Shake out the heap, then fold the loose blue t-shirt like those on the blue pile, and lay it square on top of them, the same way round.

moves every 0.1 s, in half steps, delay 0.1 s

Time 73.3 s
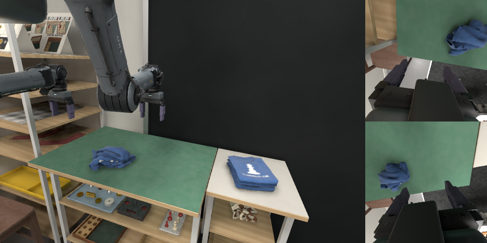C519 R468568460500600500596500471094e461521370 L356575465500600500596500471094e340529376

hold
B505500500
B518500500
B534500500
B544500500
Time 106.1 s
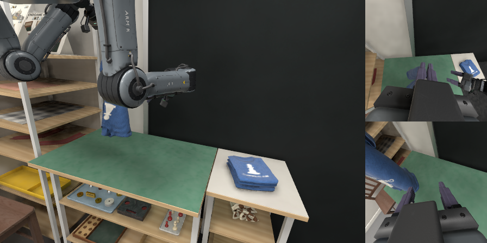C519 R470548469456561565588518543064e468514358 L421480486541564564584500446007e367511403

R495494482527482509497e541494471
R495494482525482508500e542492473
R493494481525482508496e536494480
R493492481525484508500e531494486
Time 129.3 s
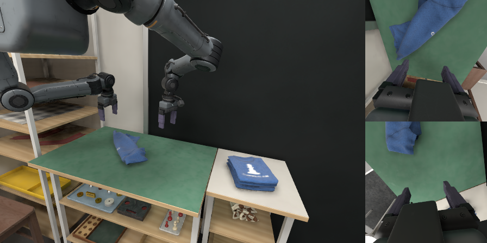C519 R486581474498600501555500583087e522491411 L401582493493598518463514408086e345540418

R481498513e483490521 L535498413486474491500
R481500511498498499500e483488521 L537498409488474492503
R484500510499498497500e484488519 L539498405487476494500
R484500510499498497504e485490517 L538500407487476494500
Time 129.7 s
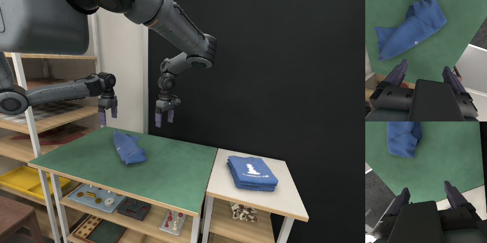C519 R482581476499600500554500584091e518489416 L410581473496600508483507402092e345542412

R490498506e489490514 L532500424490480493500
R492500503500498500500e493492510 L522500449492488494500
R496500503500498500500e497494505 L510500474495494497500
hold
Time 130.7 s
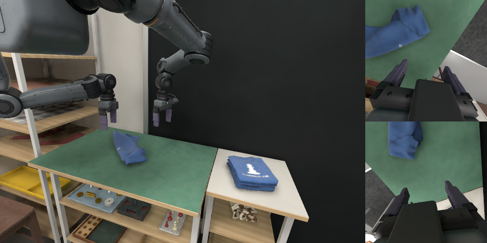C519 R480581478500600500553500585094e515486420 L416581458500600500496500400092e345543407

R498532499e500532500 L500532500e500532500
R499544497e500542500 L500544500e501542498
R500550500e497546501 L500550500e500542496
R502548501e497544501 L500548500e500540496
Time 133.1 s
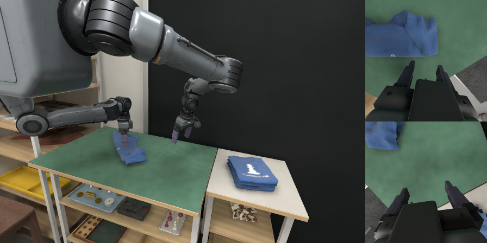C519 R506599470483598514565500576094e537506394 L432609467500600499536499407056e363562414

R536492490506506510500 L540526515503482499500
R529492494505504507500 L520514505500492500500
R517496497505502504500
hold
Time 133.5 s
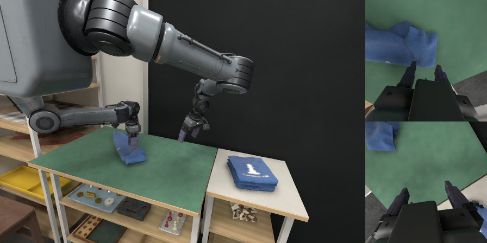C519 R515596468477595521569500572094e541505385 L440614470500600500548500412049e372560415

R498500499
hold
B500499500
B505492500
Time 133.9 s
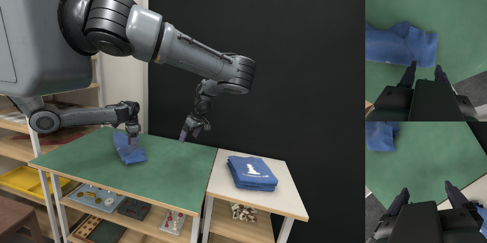C519 R515596468477595522569500572094e542505384 L440614470500600500548500412049e372560414

B514480500
B521469500
B522467500
B517474500
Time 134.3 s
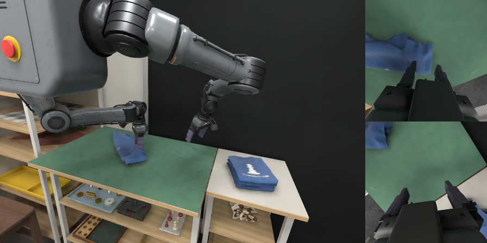C519 R527596472477595522569500572094e551505387 L452614473500600500548500412049e381560417

B509487500
hold
hold
hold
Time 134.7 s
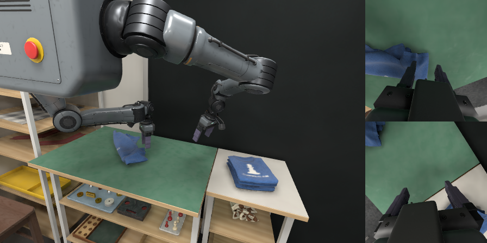C519 R532596473477595522569500572094e559505389 L457614475500600500548500412049e390560420

hold
hold
hold
hold
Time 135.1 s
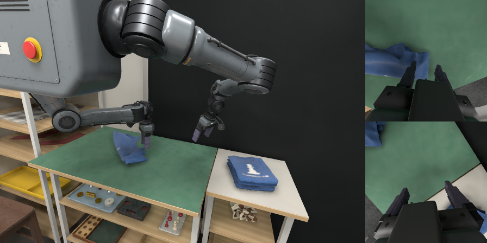C519 R532596473477595522569500572094e559505389 L457614475500600500548500412049e389560420

hold
Le492504494
hold
Le493504492
hold
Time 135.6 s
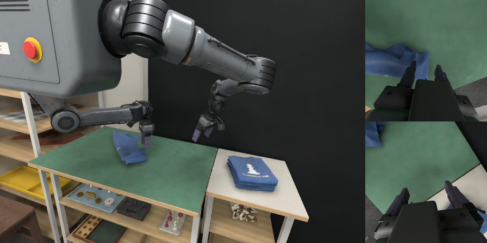C519 R532596473477595522569500572094e559505389 L457614475500600500548500412049e389560419

hold
L497516501500496500491e494504490
L496532500500490500500
L490548497500484500500
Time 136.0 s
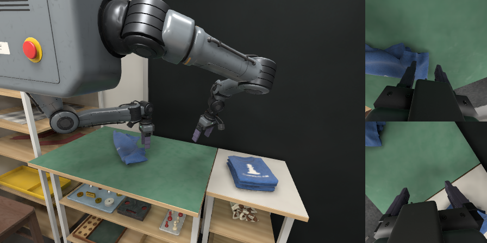C519 R532596473477595522569500572094e559505389 L457615475500600500549500413049e387561418

L492556498500482500500
L496554500501484498500
L497548501501488498500
L498542499500494500500
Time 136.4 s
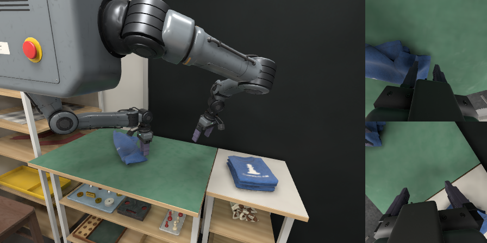C519 R532596473477595522569500572094e559505389 L455627475500600500559500419040e387561416

L500536500
L502528501
L500518500
L500508500
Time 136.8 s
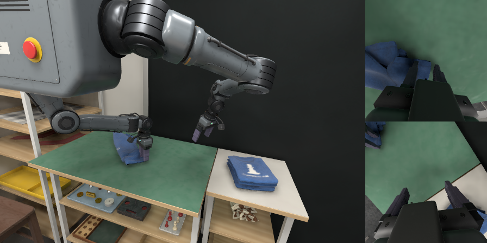C519 R532596473477595522569500572094e559505389 L455635475500600500561500421040e389560417

hold
hold
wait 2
L500504500
hold
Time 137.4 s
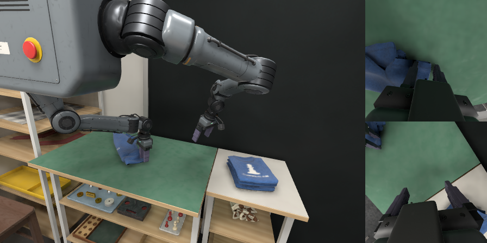C519 R532596473477595522569500572094e559505389 L455636475500600500561500421040e389560417

L500502500
L500502500
hold
L500502500
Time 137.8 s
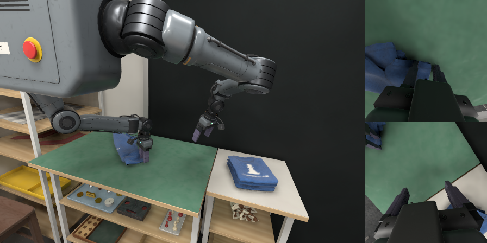C519 R532596473477595522569500572094e559505389 L455637475500600500561500421040e389560417

L500504500
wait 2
L500502500500500500494
hold
L500502500
L500504500500500500504
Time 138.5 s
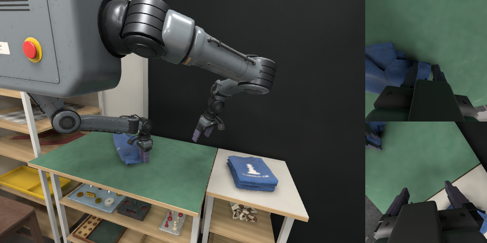C519 R532596473477595522569500572094e559505389 L455637475500600500561500421040e389560417

hold
hold
L501504498500500500490
L501504498500500500490
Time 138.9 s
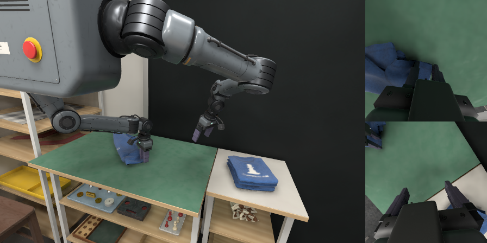C519 R532596473477595522569500572094e559505389 L455638475500600500561501421034e389560417

L500504496498500499504
hold
hold
hold
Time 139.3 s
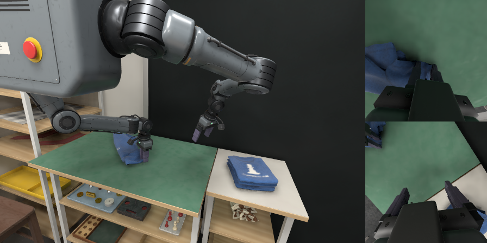C519 R532596473477595522569500572094e559505389 L456638475500600500561500421029e389560417

L498506499500500500490
L499506497500500500490
L499506497498500499490
hold
L500504496498500499504
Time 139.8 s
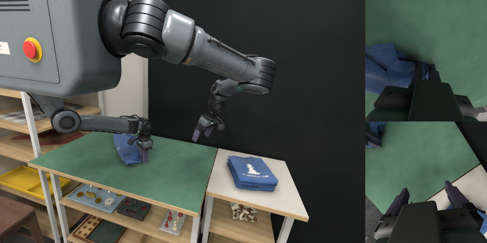C519 R532596473477595522569500572094e559505389 L455638475500600501562500421019e389560417

hold
L500506496
hold
L499506497499500502490
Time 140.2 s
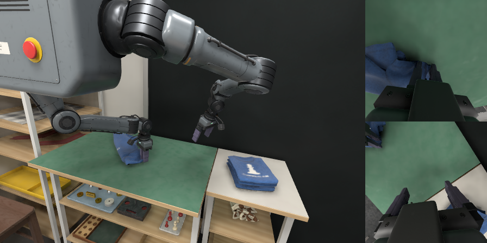C519 R532596473477595522569500572094e559505389 L456638475500600501562500421023e389560417

L499506497499500502490
L499506497498500499490
hold
hold
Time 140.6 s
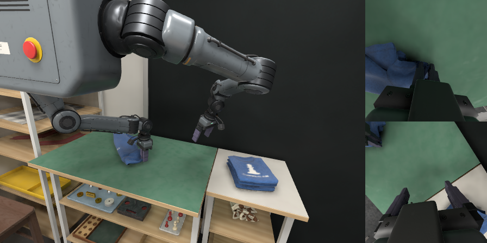C519 R532596473477595522569500572094e559505389 L455638475500600501562500421014e389560417

L500506496500500500504
L500508496500500500497
hold
L499506497
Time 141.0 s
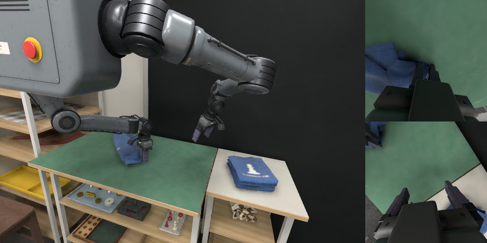C519 R532596473477595522569500572094e559505389 L456638475500600501562501421017e389560417

hold
hold
hold
L500506496497500501494
L500506496497500501494
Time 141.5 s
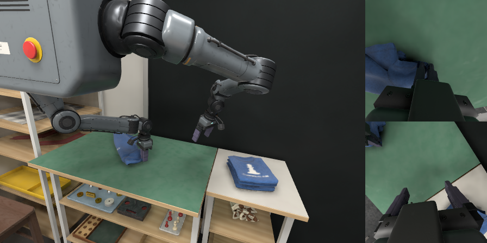C519 R532596473477595522569500572094e559505389 L455638475500600501562501421005e389560417

L498506495498502499504
hold
L497506496500500500495
hold
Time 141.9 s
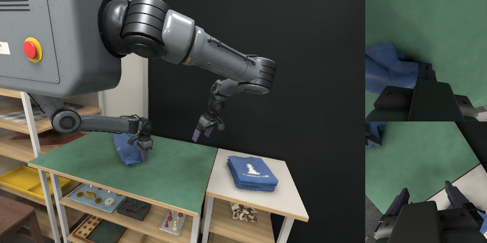C519 R532596473477595522569500572094e559505389 L456638475500600501561500421004e389560417

L497508496
hold
hold
hold
L497506496
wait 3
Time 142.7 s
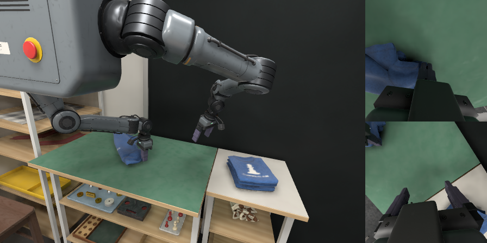C519 R532596473477595522569500572094e559505389 L456638475500600501561501421003e389560417

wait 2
Le497500505
hold
Le492500512
hold
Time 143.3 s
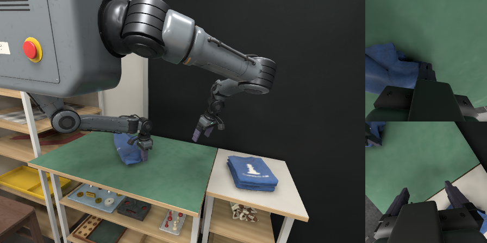C519 R532596473477595522569500572094e559505389 L456638475500600501561501421003e388560418

Le495498515
R499500497 L495492496497498501500
R495498497 L489470495497496501500
R491498496502502501500 L486444493498494499500
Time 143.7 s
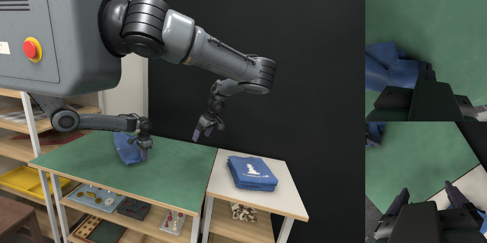C519 R532596473477595522569500572094e559505389 L455636475500600500562500422003e386560420

R487498496 L478424494500492500500
R482496496501502503500 L472422493499490502500
R481496498 L468432493497488501500
R479496497502502501500 L466444493497484501500
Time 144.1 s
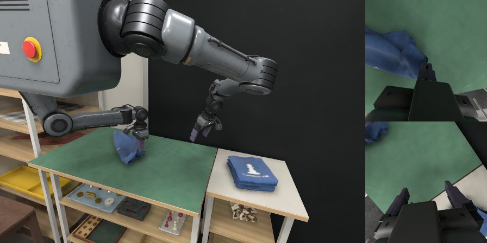C519 R529595472476594523570500571094e559505388 L450620473500600500567500426003e382563414

R475496497500502500500 L460452490499474502500
R470496497498502499500 L454458489499468502500
R465496499 L449460491500468500500
R461498499498502499500 L444464491500468500500
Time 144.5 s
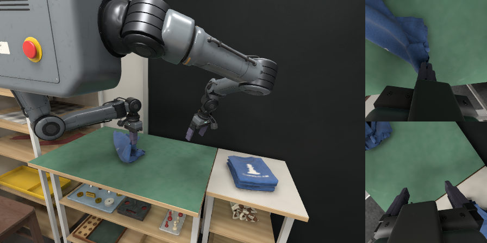C519 R523594472477594524571500570094e559505388 L440609471500600499581499441003e378564408

R459498498 L442468488499468502500
R458496500 L439472488499468502500e472506471
R460496501499502497500 L438474490500468500500
R458496500 L441480489500468500500
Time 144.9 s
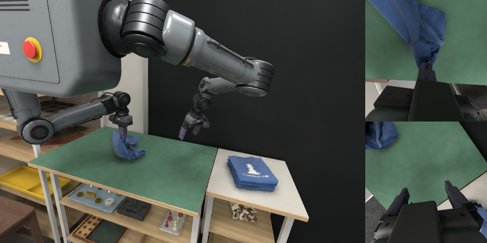C519 R514594471478595523572500569094e558507390 L427602469500600499593499463003e371566402

R456496499 L440484491499468502500
R461498499498502499500 L442490492499468502500
R462496500496502498500 L446496492499468502500
R465496499496502498500 L448500493501468503500
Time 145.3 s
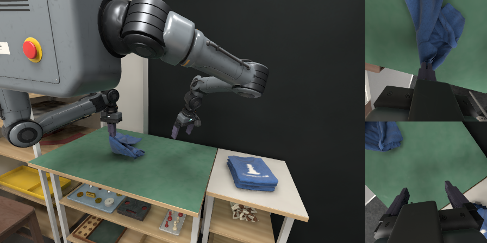C519 R504593471479595522573500568094e556508394 L414599467500600499599500487003e364566396

R466496497497504496500 L450500494502468501500e478498472
R466498497497504496500 L450502494500468500500e486498469
R466498497495502497500 L451504492500468500500
R466496497495504497500e484500528 L450506494499468502500
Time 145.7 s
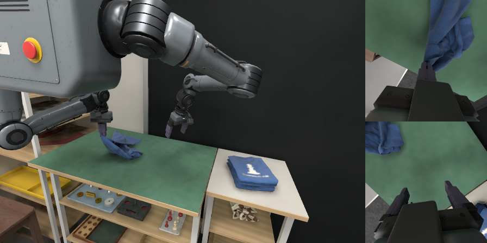C519 R497592471482596520575500566094e553510398 L402599465500600499599500512003e359566390

R466498497497504496500e484498528 L452506495499468502500
R469498496497502496500 L453510495500468500500
R467498495495502497500 L452512495500468500500
R466496497495504496500 L452514495500468500500
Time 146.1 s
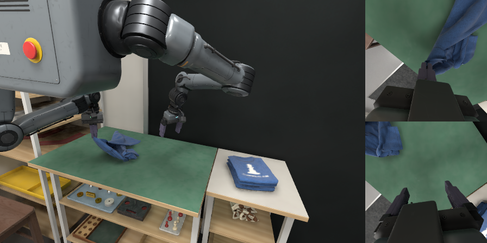C519 R489591470485597518576500565094e550510404 L391601464500600499593500536003e355565385

R469496496495504496500 L453516495501468503500
R469498496e480496528 L453522495501468503500
R467498495496502498500e480486533 L453526495500468500500
R473498496497504496500e483482532 L461524497500474500500
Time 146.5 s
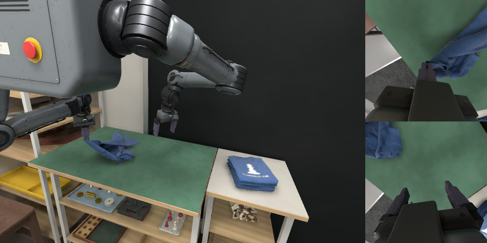C519 R482591469487598515578500563094e545510410 L381605463499600499581501558003e352563379

R481498498497502496500e486484524 L474518499500482500500
R489498499e491492514 L485510499500488500500
Re497496505 L494504499
hold
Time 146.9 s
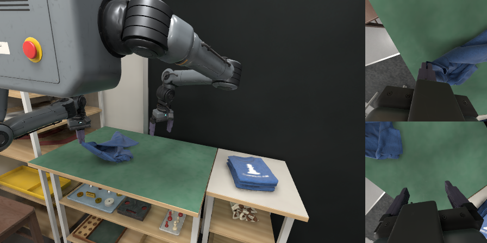C519 R478591468490599514579500562094e542507416 L375609463500600499573501568003e354563376

R500500500
hold
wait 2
R492500503498508499500
R485500504497518501493e485494517
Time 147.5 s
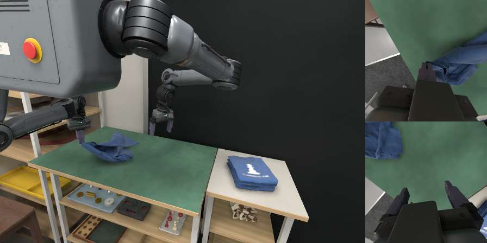C519 R478591468489598514579500562094e542507416 L375609462500600499573501568003e354563376

R477502507496524500500e480484528
R473504509496530500489e473484534
R469506509496532500500e467494533
R468510507494532499495e464494534
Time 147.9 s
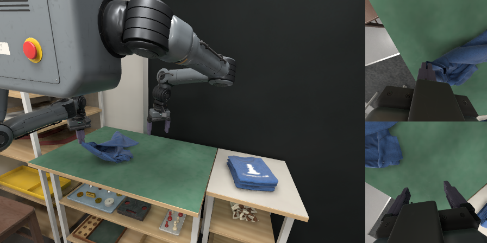C519 R474591470492599513589501546083e538505422 L375609462500600499573501568003e354563376

R468512507494532499500e461492535
R467512509496532500496e462490533
R467514509496532500500e460500527
R467516509494532499496
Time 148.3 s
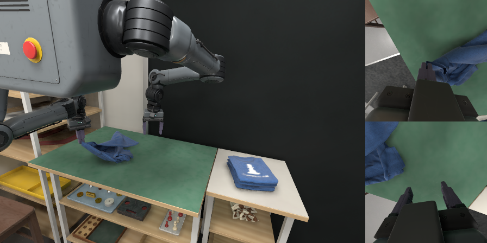C519 R466594472495599510597503523074e530503429 L375609462500600499573501568003e354563376

R467518509494532499500
R467520509496532500495
R466522506496532500500
R465522508496532500496
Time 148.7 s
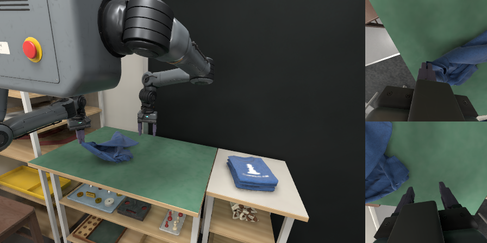C519 R459598474497600506600503497065e520507433 L375609463500600499573501568003e354562376

R465524508496532498500
R467526509496532498496
R465528508494532499500
R465528508496532500494
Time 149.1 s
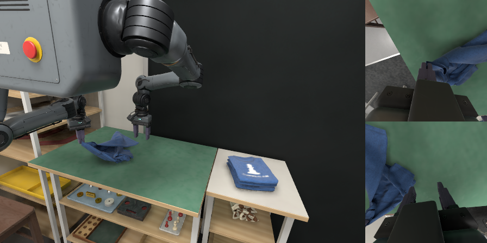C519 R451603475499600503596501472057e510512436 L375609462500600499573501568003e354562376

R463532507497532501500
R463536507497532501494
R463548507498532499500
R463558507500530500497e445542489
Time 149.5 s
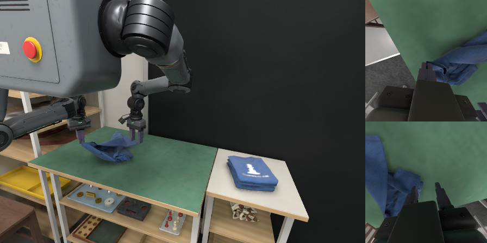C519 R443611477499600500586500449045e499517437 L375609462500600499573501568003e354562376

R470550503502524501500e458540486
R480534499500516500500e470528488
R492518503500508500500
hold
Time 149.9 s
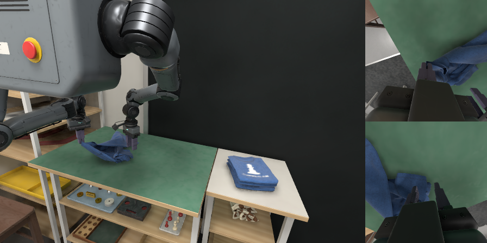C519 R437621478500600499575500434042e489525435 L375609462500600499573501568003e354563376

hold
hold
hold
Re501510494
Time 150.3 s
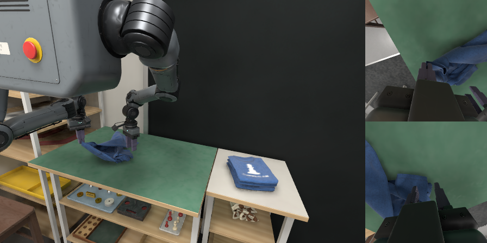C519 R436622478500600499574500433042e488526434 L375609462500600499573501568003e354563376

Re500528482
R498500499e495540473
Re492542470
Re491540469
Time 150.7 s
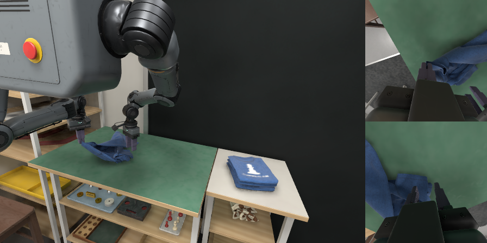C519 R436622478499600499574500433042e488531431 L375609462500600499573501568003e354563376

Re489538468
Re487536467
Re483536465
R499500502503500499500e477546456
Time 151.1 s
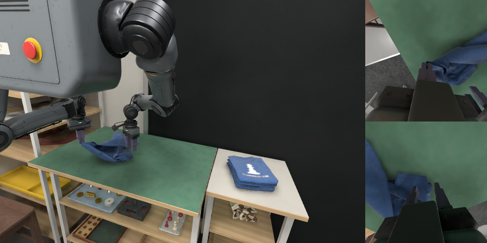C519 R436622478499600499574500433042e486538425 L375609462500600499573501568003e354563376

R500504496e477538460
Re478532463
Re476530462
Re477530460
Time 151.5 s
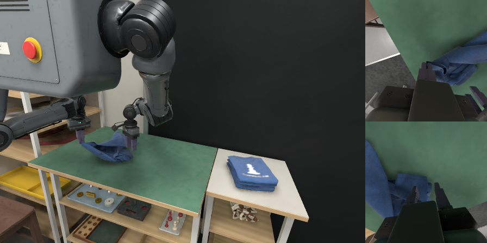C519 R436622478500600500574500433042e481547416 L375609462500600499573501568003e354563376

Re477528460
Re479524461
Re484522464
hold
